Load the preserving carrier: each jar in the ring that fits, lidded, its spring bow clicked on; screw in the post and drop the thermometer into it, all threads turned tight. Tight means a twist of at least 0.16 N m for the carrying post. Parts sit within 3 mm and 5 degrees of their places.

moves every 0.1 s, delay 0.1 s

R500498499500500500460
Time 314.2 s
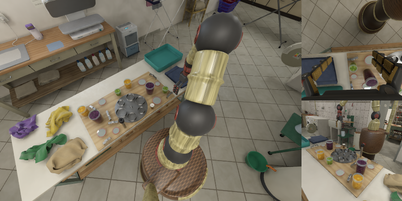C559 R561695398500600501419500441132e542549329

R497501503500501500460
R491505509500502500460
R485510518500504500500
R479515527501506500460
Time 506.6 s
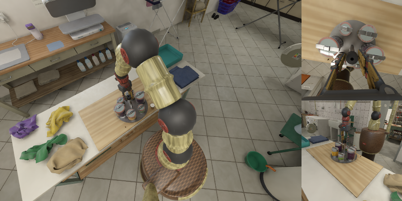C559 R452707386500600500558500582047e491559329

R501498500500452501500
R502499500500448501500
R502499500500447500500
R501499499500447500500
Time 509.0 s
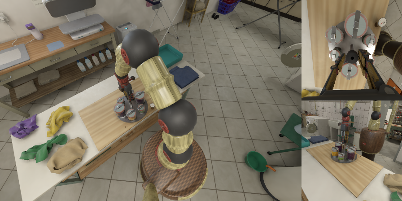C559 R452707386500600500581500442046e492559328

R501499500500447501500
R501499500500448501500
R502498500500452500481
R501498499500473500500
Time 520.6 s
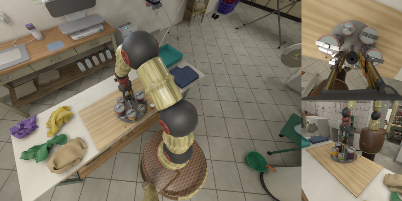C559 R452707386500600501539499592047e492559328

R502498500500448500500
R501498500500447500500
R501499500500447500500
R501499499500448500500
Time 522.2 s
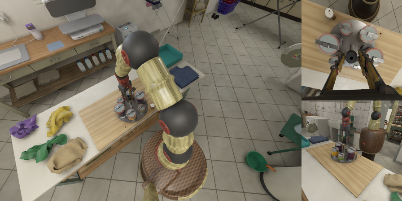C559 R452707386500600500455500410047e492560328

R501499499500447500500
R501498499500447501500
R501498500500447501500
R502498500500448500500
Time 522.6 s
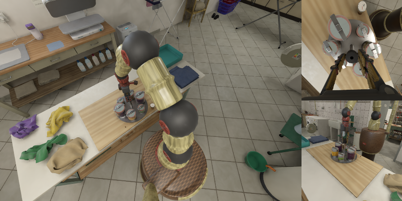C559 R452707386499600500533500406047e492560328

R502499500500448500500
R501499500500447500500
R501499499500447500500
R501498499500447501500
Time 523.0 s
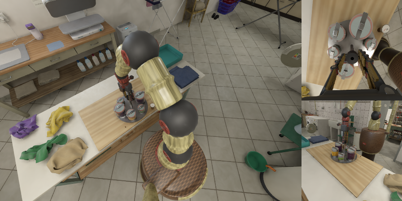C559 R452708386500600500590500457047e492560328

R501498499500447501500
R502498500500452500480
R502498500500473500500
R501498500500499500500
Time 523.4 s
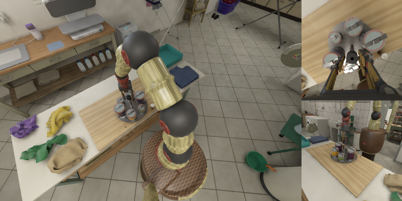C559 R452707386500600500596500528047e492560328

R501499499500525500500
R501499499500544500500
R501499499500553500500
R500499499500554500500
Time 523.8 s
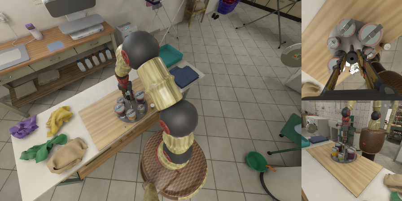C559 R452707386500600500599500484038e492560328

R500499499500553500500
R500499499500553500500
R500499499500554500500
R500499499500554500500
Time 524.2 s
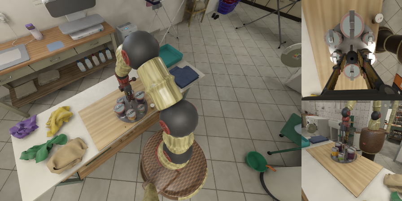C559 R452707386500600500557500418037e491560328

R499499499500554500500
R499499499500553500500
R499499499500553500500
R499499499500554501500
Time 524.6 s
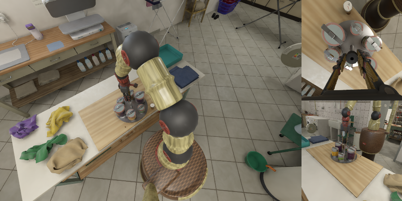C559 R452707386500600500480500402037e491560328

R499499499500554501500
R499499499500553500500
R499499499500553500500
R499499500501554500500
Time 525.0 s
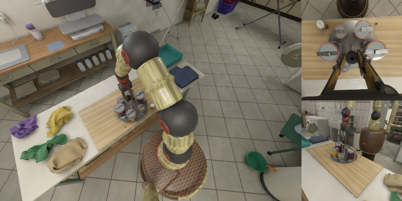C559 R452708386500600500410500455037e491560328

R499499500501554500500
R499499500501553500500
R499499500501553500500
R499499500501554500500
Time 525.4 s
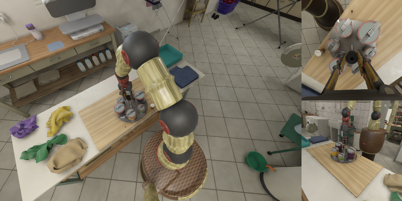C558 R452708386500600500403500524037e491560328

R499499500500554500500
R499499500500553500500
R500499500500553500500
R500499500500554500500
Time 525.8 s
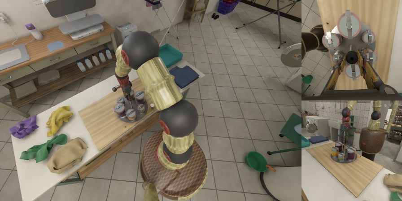C558 R452708386500600500450500587037e491560328

R500499500500554500500
R500499500500553500500
R500499500500553500500
R500499500500551500510
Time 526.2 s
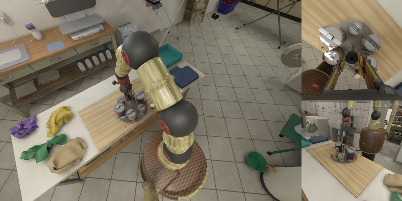C559 R452708386500600500529500596037e492560328

R501499500500535500500
R501499500500517500500
hold
hold
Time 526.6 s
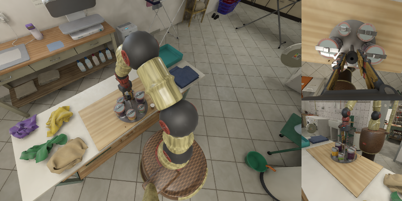C559 R452708386500600500567500574038e492560328

hold
R501498499
hold
hold
hold
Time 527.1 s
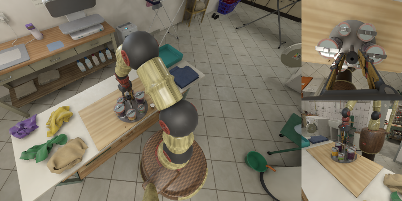C559 R452708386500600500567500575047e492560328

R501498500500489500500
R501498500500476500500
R501498500500462500500
R502499499500452501500
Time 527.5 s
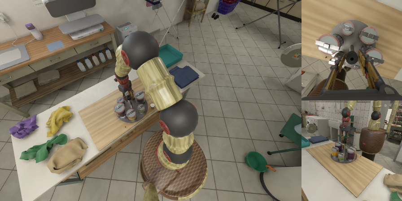C559 R452708386500600500546500589047e492560328

R502499499500447501500
R502498499500445500500
R501498500500445500500
R500498500500445500500
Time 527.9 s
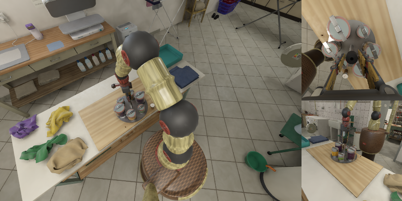C559 R452708386500600500468500595047e492560328

R501499500500446500500
R501499500500446500500
R502499499500445500500
R502498499500445501500
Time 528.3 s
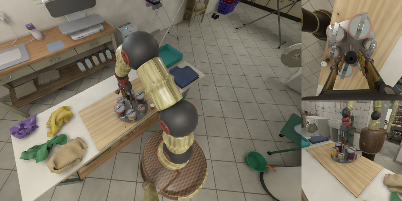C559 R452708386500600501409500541047e492560328

R501498500500445501500
R501498500500445500500
R501499500500446500500
R501499500500446500500
